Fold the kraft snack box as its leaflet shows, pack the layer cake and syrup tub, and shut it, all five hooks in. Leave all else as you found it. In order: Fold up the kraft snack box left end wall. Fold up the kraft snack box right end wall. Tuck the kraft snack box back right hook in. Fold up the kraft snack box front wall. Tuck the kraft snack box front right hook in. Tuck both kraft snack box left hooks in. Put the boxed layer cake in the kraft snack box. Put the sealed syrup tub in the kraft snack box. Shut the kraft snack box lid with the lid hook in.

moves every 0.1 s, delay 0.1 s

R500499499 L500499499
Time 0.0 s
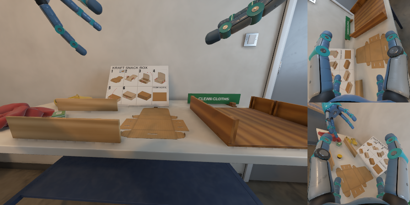C513 R522469296423507563562530573126t500427623i572500623m500572623r428500623e578535255 L469469314574549546543520412126t500573623i573500623m500427623r427500623e362451264 E516513

R500496499 L500496499
R500491499e505491499 L500491499e500492499
R499484499e508483496 L500484499e500483498
R499477498e508477497 L500477499e500477497
R500473499e507474500 L499473499e501475497
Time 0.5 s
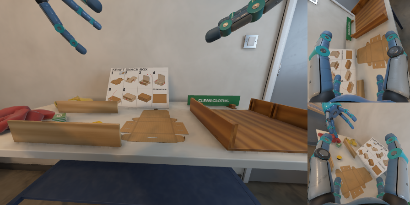C513 R522468296423507563562530573126t500427623i572500623m500572623r428500623e581534256 L469468314574549546543520412126t500573623i573500623m500427623r427500623e362450264 E516513

R500474500e505474500 L499474499e501474497
R500476500e505476498 L500476499e501473496
R500478499e504479497 L500478499e501474496
R500479499e503480496 L500479500e501476496
R500478500e504479497 L500479500e501475497
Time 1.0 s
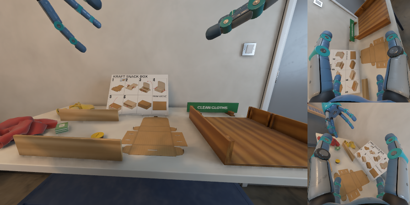C513 R522468296423507563562530573126t500427623i572500623m500572623r428500623e584532255 L469468314574549546543520412126t500573623i573500623m500427623r427500623e362448262 E516513

R500478500e504479497 L500478499e501474496
R500480499e504480496 L500479499e501475496
R500479499e504480496 L500479500e501475496
R500480500e505480496 L500480500e501475497
R500484500e505484492 L500484500e501475497
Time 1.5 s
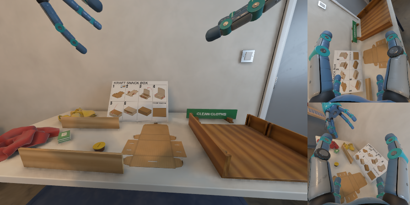C513 R522468296423507563562530573126t500427623i572500623m500572623r428500623e586532254 L469468314574549546543520412126t500573623i573500623m500427623r427500623e363445260 E516513

Re505491493 L500492499e501483497
R500497499
hold
hold
hold
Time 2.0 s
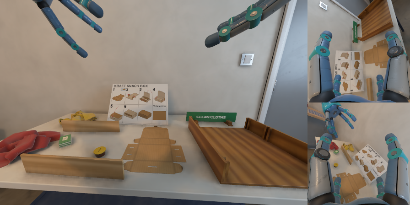C513 R523470296423507563562530573126t500427623i572500623m500572623r428500623e587533252 L469470314574549546543520412126t500573623i573500623m500427623r427500623e363444259 E516513

hold
E494510
E478535
E460566
E446588
E446590
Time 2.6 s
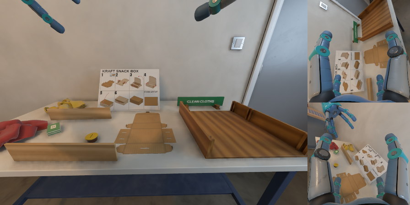C526 R513465299415507552551530580126t500427623i572500623m500572623r428500623e583528265 L457465309566549556554520418126t500573623i573500623m500427623r427500623e360439241 E508526

E458569
hold
hold
hold
hold
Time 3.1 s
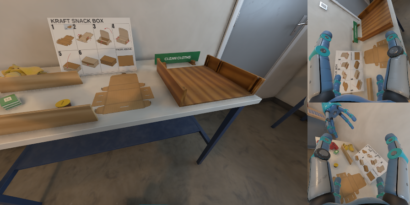C540 R502460302408507539539530587126t500427623i572500623m500572623r428500623e577523278 L446460304558549565566520427126t500573623i573500623m500427623r427500623e360434222 E500540

hold
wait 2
R502506501503500495500t500508500i492500500m500492500r508500500 L507489497491498480500t500492500i491500500m500509500r509500500
R505514503506499490500t500512500i488500500m500488500r512500500 L514479494481496460500t500488500i488500500m500512500r512500500
R505518503506499488500t500511500i489500500m500489500r511500500 L513473496477495453500t500489500i489500500m500511500r511500500
R506518503505498488500t500509499i490500499m500490499r510500499 L509470499477495454500t500491499i490500499m500510499r510500499
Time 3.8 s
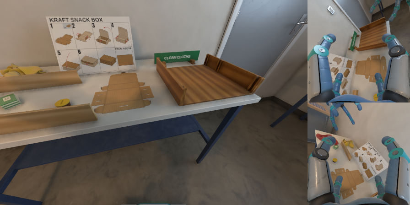C540 R504465303409516539541520589111t500438624i562500624m500562624r438500624e582522278 L450452302574532559567471432111t500562623i562500623m500438623r438500623e357440223 E500540

R507519503505498488500t500506500i490500500m500490500r510500500 L502469502476495454500t500494500i489500500m500511500r511500500
R507519502505498488500t500505500i489500500m500489500r511500500 L496469505475496454500t500495500i489500500m500511500r511500500
R507519502505497488500t500505500i488500500m500488500r512500500 L491471509475496454500t500495500i488500500m500512500r512500500
R509519502505497489500t500506500i489500500m500489500r511500500 L487473512475496455500t500494500i488500500m500512500r512500500
R510518502505497489500t500508500i489500500m500489500r511500500 L482477515474497455500t500492500i488500500m500512500r512500500
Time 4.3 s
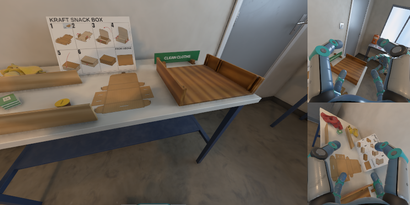C540 R508477305413532537539502592087t500447623i547500623m500547623r453500623e591521276 L448436306579490560513407467087t500553623i546500623m500454623r454500623e353452225 E500540

R510518501504497488500t500508500i488500500m500488500r512500500 L477481518473497455500t500491500i488500500m500512500r512500500
R510518501504496488500t500509500i488500500m500488500r512500500 L473487522473497455500t500491500i488500500m500512500r512500500
R510518501504496489500t500508500i488500500m500488500r512500500 L472494523473497456500t500492500i488500500m500512500r512500500
R511518501504496489500t500511500i487500500m500487500r513500500 L471502525472497457500t500489500i488500500m500512500r512500500
R512518500503496489500t500512500i487500500m500487500r513500500 L471509526472497458500t500488500i487500500m500513500r513500500
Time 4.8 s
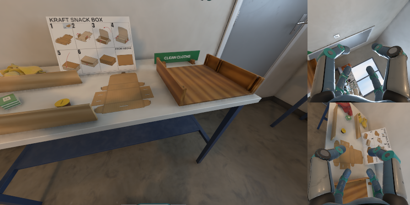C540 R514488305419547534531486594058t500460623i531500624m500531624r469500624e600519274 L432430319555467577436425514057t500540623i530500623m500470623r470500623e352465230 E500540

R513518499503495489500t500512500i492500500m500492500r508500500 L472517526472497458500t500488500i494500500m500506500r506500500
R513517499503495490500t500513500i494500500m500494500r506500500 L475524525472497459500t500488500i494500500m500506500r506500500
R513517499503495490500t500513500i496500500m500496500r504500500 L479533523470497460500t500488500i496500500m500504500r504500500
R514517499502495490500t500508497i486500494m500486494r514500494 L483539520470496461500t500496498i491500497m500509497r509500497e504523512
R515516498502494490500t500503499i498500499m500498499r502500499 L488545517469495463500t500486493i476500488m500524488r524500488e505524513
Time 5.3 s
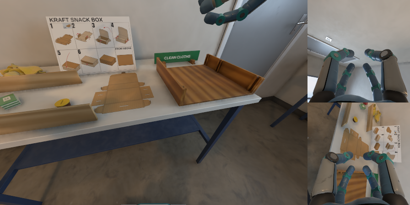C540 R521499305426561529519476595028t500478623i519500623m500519623r481500623e607517270 L419447333528482594405506529030t500523623i520500623m500480623r480500623e353477236 E500540

R515515498502494490500t500507497i490500496m500490496r510500496 L494549514468496464500t500496499i495500498m500505498r505500498e506521513
R515515498501494490500t500515493i482500490m500482490r518500490 L500553508468495466500t500487495i486500492m500514492r514500492e506518512
R516516497501494490500t500499501i501500501m500501501r499500501 L506556503467495467500t500505504i512500506m500488506r488500506e507518512
R516515496501494490500t500496503i509500504m500509504r491500504 L512557497465495469500t500504503i511500505m500489505r489500505e508518513
R516514496501494491500 L517557491465495473500t500506504
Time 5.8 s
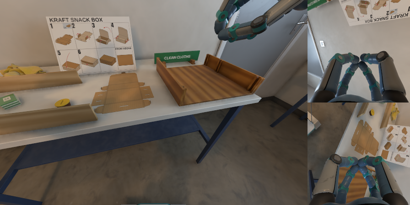C540 R530508304436573523502472596016t500483621i512500620m500512620r488500620e614514267 L419478337522528594431572495019t500518622i514500621m500486621r486500621e357489243 E500540

R517513496501493491500 L522556483464495475500
R517513495500493491500 L526553477463495477500
R517513495500493492500 L529549470462496481500
R518512495499493492500 L530544464462497484500
R519511494499493492500 L531538458462498487500
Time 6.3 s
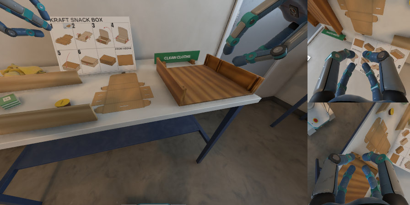C540 R540516301446583515485473595026t500480623i519500623m500519623r481500623e621512263 L434508323535572560465569437026t500520623i520500623m500480623r480500623e362497250 E500540

R518511493499493492500 L530533454462499490500
R518511493499493492500 L528526450463500493500
R517510494499493493500 L524520450465501496500
R511505496 L514510468479501499500
L505502489493501500500
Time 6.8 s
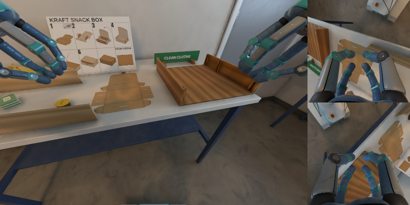C540 R549522298455589508471477593026t500480623i519500623m500519623r481500623e626509259 L448522298544589509472524407026t500520623i520500623m500480623r480500623e368502257 E500540

hold
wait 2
R500499499
L500498500
R500498498 L500497499
hold
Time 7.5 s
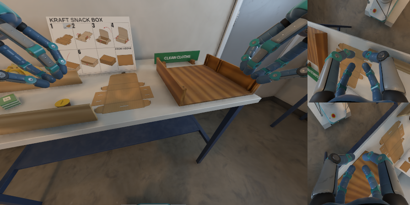C540 R549522298455589508471477593026t500480623i519500623m500519623r481500623e626509259 L448522298545589508471523407026t500520623i520500623m500480623r480500623e368502257 E500540

hold
R500499500500499499500 L500499500
hold
R500499499500500500500 B504500504
B515500514
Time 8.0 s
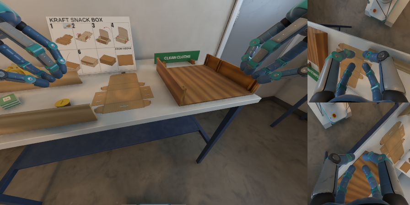C540 R549522298455589508470477593026t500480623i519500623m500519623r481500623e626509260 L448522298545589508471523407026t500520623i520500623m500480623r480500623e368502258 E500540

R500499501 B529501530
R498500504 L499501503 B542501544
B551502553
R500499501 L500499500 B555503558
B554505553
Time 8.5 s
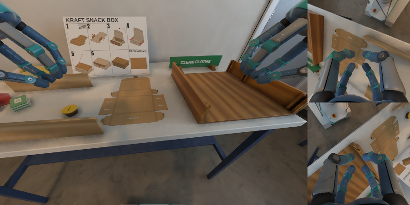C540 R549522298455589508471477593026t500480623i519500623m500519623r481500623e625509260 L448522298544589508471523407026t500520623i520500623m500480623r480500623e368502257 E500540

B547505540
B536506523
L501498497500500500500 B521507503
R501498495
L501497496
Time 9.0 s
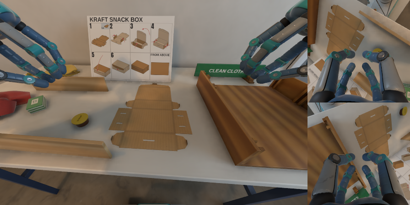C540 R549522298455589507470477593026t500480623i519500623m500519623r481500623e626508259 L448522298545589508471523407026t500520623i520500623m500480623r480500623e368502257 E500540

hold
hold
hold
R500498499
hold
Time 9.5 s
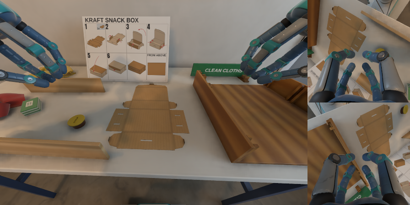C540 R549522298455589508471477593026t500480623i519500623m500519623r481500623e626509259 L448522298545589508471523407026t500520623i520500623m500480623r480500623e368502257 E500540

hold
hold
R480504509502494499500 L515511516492490501500 B500500500
R459508518504488498500 L529523531484482502500
R449511525504485498500 L531534532484482501500
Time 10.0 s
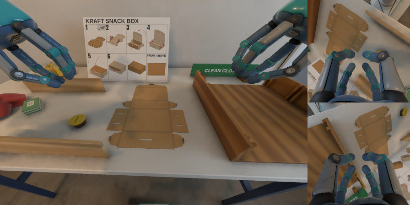C540 R540524302456589506462475589026t500480623i519500623m500519623r481500623e619510267 L455527305543590503484511402026t500520623i520500623m500480623r480500623e376505266 E500540

R449512524504485498500 L526540522489487501500
R451515519505486498500 L520546509494493501500
R455519517505487498500 L514548502
R464523514503490499500 L507532499
R474528509502494500500
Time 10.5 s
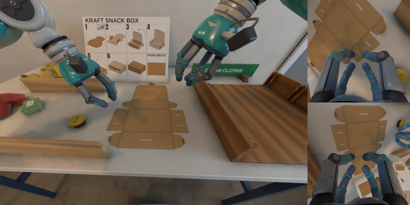C540 R516535313458591501440471575026t500480623i519500623m500519623r481500623e597511281 L464550311542591498496499400026t500520623i520500623m500480623r480500623e387515267 E500540

R483536504502497500500
R488541501
R494527500
hold
R500499499
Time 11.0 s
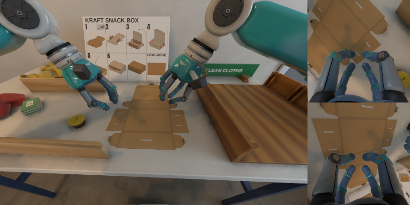C540 R510550314458591502438470573026t500480623i519500623m500519623r481500623e593517278 L464550311542591498496500400026t500520623i520500623m500480623r480500623e386515267 E500540

L500499499
hold
hold
hold
hold
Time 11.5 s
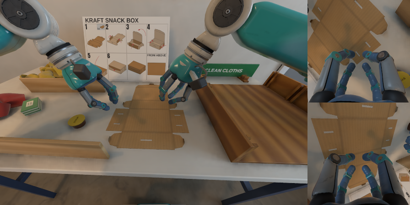C540 R510550314458591502438470573026t500480623i519500623m500519623r481500623e593517279 L464550311542591498496500400026t500520623i520500623m500480623r480500623e386515267 E500540

R501498500
hold
R500498499
hold
R499505495 L499509496
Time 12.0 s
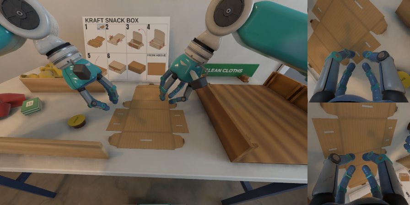C540 R510549314458591502438470573026t500480623i519500623m500519623r481500623e593517279 L464550311542591498496500400026t500520623i520500623m500480623r480500623e386515267 E500540

R498518488499499499500 L496528491500499499500
R498526485 L495534490
R498528491500499500500 L497524494
R500525497 L500511498501500500500
R500519499
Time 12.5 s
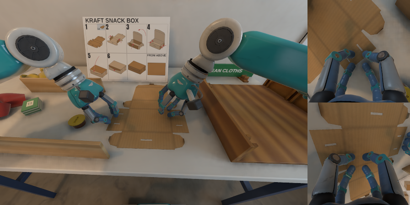C540 R509562310458591500437471572026t500480623i519500623m500519623r481500623e593522274 L463563308543590499497500400026t500520623i520500623m500480623r482500623e386520261 E500540

R500509499
R500505499
Rt500497502r498500501 L500500500r497500501
hold
Rt500496502r497500501 Lr496500502
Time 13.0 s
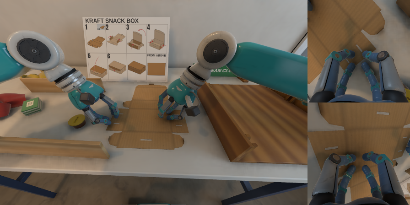C540 R509564310458591500437470572023t500483622i519500623m500519623r482500622e593523273 L463563308543590499497500400026t500520623i520500623m500480623r483500622e385521261 E500540

Rt500495502 L502499500r495500502
Rr496500502 L506498500
Rt500494503 L509498500r495500502
L510499500r495500502
Rt500493503r495500502 L509498500
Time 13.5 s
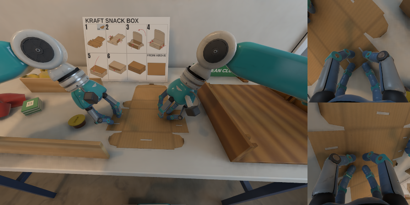C540 R509564310458591500437470572023t500483622i519500623m500519623r482500622e593523274 L465562308542591499497500400026t500520623i520500623m500480623r479500623e387521263 E500540

Rt500493503 L507496500
Rt500492503 L505494500r501500501
Rt500492504r494500502 L503492500r504500500
Rt500491504 L503489500r506500499
Rr493500503 L503488500r509500498
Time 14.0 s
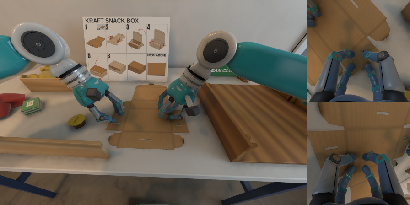C540 R509564310458591500437471572024t500482622i519500623m500519623r481500623e593523274 L467559308542591499497500400026t500520623i520500623m500480623r472500626e388520264 E500540

Rt500490504 L500494500r511500497
L492502501r512500496
Rt500490504 L490508501r512500496
Rt500489504 L494511500r506500497
R501506499r493500502 L501508500r499500500
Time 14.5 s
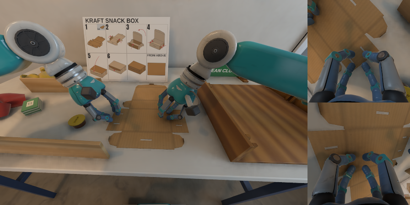C540 R509563310458591500437470572024t500482623i519500623m500519623r481500623e593523274 L464561308543590499497500400026t500520623i520500623m500480623r484500622e386520262 E500540

L507502500r497500501
Rt500489504 L508496500r496500501
Rt500488504 L505491500
L503487500
L504485500
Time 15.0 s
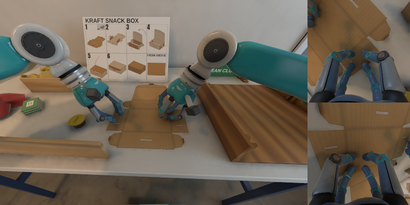C540 R509563310458591500437470572024t500482623i519500623m500519623r481500623e593523274 L467559308543590499497500400026t500520623i520500623m500480623r481500623e388520264 E500540

Rt500487504 L508486500500500499500t500504500i504500500m500496500r496500500
L515486500500500497500
L519488499499500496500t500507500i508500500m500493500r492500500
Rt500486504r493500503 L521491499499500496500i506500500
L521495499500500496500t500507500i507500500m500493500r493500501
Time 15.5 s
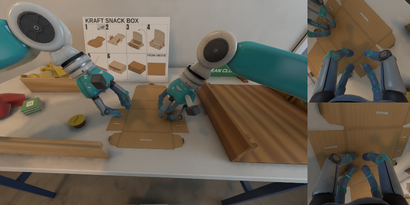C540 R509563310458591500437470572025t500482623i519500623m500519623r481500623e593523274 L475553308547588498497500400038t500526623i526500623m500475623r474500623e393520268 E500540

L520498499500500496500i505500500
L515499500500500497500r497500500
hold
L501499500
Rr492500502 Lr499500500
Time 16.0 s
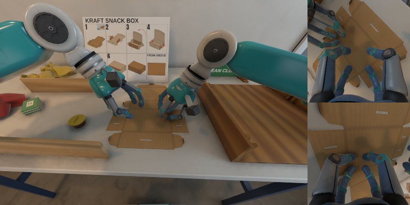C540 R509563310458591501437470572025t500481623i519500623m500519623r481500623e593523274 L482552307551586499497500400048t500531623i531500623m500470623r470500623e396522269 E500540

Rt500487503
L486500500500500501500t500491500i491500500m500506500r508500500
L462500501500500505500t500489500i489500500r511500500
L452507501500500507500t500494500i494500500r507500500
L462520501500500506500t500495500i494500500m500506500r505500500
Rt500488504 L477525501500500504500t500499500i499500500m500504500r501500500
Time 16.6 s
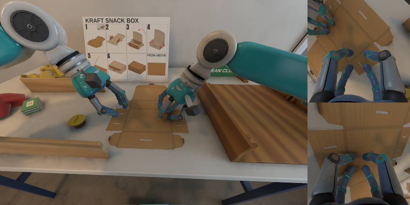C540 R509564310458591501437470572026t500481622i519500623m500519623r480500623e593523273 L467555308545589499497500400034t500522623i523500624m500475623r478500623e386519263 E500540

L491520500t500493497i490500496m500509496r509500496
L498511500t500499500i498500500m500503500r502500500
Rr492500503
Rt500488505 L500500500
hold
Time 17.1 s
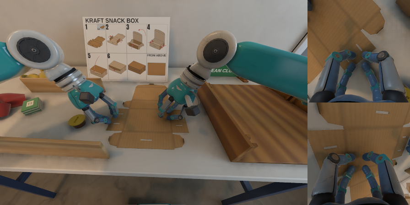C540 R509564310457591501437470572026t500481622i519500623m500519623r480500623e593523273 L463563308543591499497500400026t500519623i519500623m500480623r482500622e386521261 E500540

Rt500489505 Li501500500r498500501
Rr493500503
Lr497500501
Rr493500503 L500501500
L500502500
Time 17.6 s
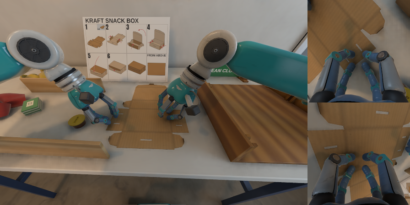C540 R509563310458591501437470572025t500481623i519500623m500519623r480500623e593523274 L462563308542591499497500400026t500520623i520500623m500480624r482500622e386521261 E500540

Rt500489503 Lr496500502
Lr495500503
L501501500r494500503
hold
L502501500r493500503
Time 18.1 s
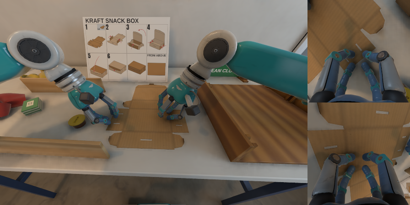C540 R509563310458591501437470572025t500481623i519500623m500519623r480500623e593523274 L462563308542591499497500400026t500520623i520500623m500480624r483500622e386521261 E500540

L505500500r492500503
Rr493500502 L509498499
L513499499r492500503
L513499499r494500502
Rr494500503 L509497499
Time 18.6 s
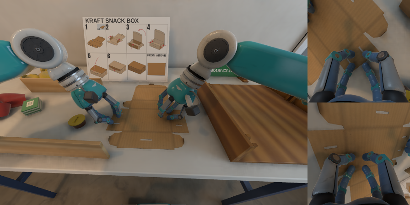C540 R509563310458591501437470572025t500481623i519500623m500519623r480500623e593523274 L466562308542591499497500400026t500520623i520500623m500480624r478500624e388521263 E500540

L507496499
L505494500r502500500
L503492500r505500499
Rt500490503 L503489500r508500498
L503490500r510500498
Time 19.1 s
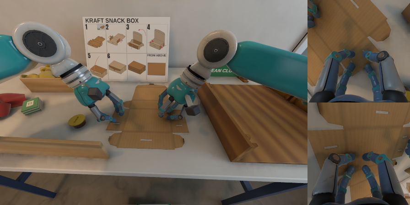C540 R509563310458591501437470572025t500481623i519500623m500519623r480500623e593523274 L467559308542591499497500400026t500520623i520500623m500480624r471500626e389520265 E500540

L496498500r512500497
L489506500r513500496
Rr494500502 L490510500r511500496
L497510500r502500499
L505506500r498500501
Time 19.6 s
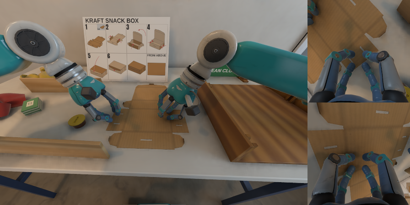C540 R509563310458591501437470572026t500481623i519500623m500519623r480500623e593523274 L464561308542591499497500400026t500520623i520500623m500480624r484500622e387521262 E500540

L511500500
L509493500
L504489500
L503486500r499500500
L506485500t500503500i504500500m500497500r496500500
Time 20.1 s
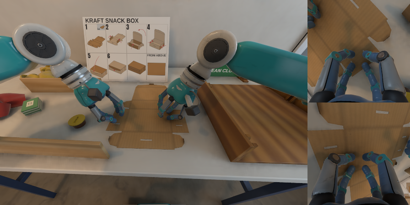C540 R509563310458591501437470572026t500481623i519500623m500519623r480500623e593523274 L468559308542591499497500400026t500520623i520500623m500480624r481500623e389520265 E500540

L511485500500500498500t500504500m500496500r495500500
Rt500491504 L515487499500500496500m500497500r496500500
L519490499500500495500t500506500i506500500m500494500r494500500
L521493499500500496500t500503500i503500500m500497500r497500500
Rt500491503 L521497499500500496500t500507500i507500500m500493500r493500500
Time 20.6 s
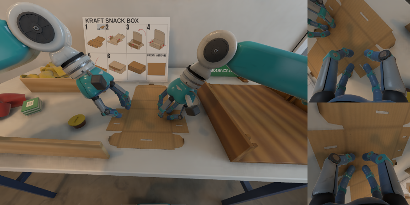C540 R509563310458591501437470572025t500481623i519500623m500519623r480500623e593523274 L476553308547588499497500400037t500525623i525500623m500475624r475500623e393521268 E500540

L518499499500500496500
L511499499
L503499500
hold
hold
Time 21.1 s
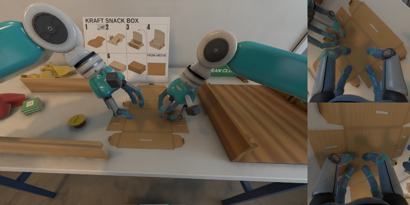C540 R509563310458591501437470572025t500481623i519500623m500519623r480500623e593523274 L482552307551586499497500400048t500531623i530500623m500470624r470500623e396522268 E500540

hold
hold
Rr495500502 L500500500
hold
hold
